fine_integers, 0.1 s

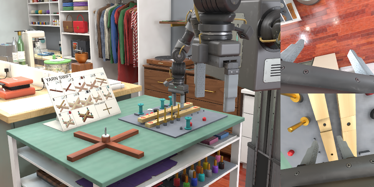R 1 -678 79, 0 1 -100, 45 -89 -1, 47. L 401 409 422, 0 0 -100, 0 100 0, 110. Base. Camera 744 1009 600, -29 -93 -24, -95 30 -1
117,-67835,7873,-30475,-7318,-76,4675,40086,40896,42184,-15,31412,-4,11000,0,0,0

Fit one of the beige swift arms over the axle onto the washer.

-155,-67931,5659,-30508,-7331,-36,4675,40115,40966,42111,-20,31406,-1,11000,12,-6,1
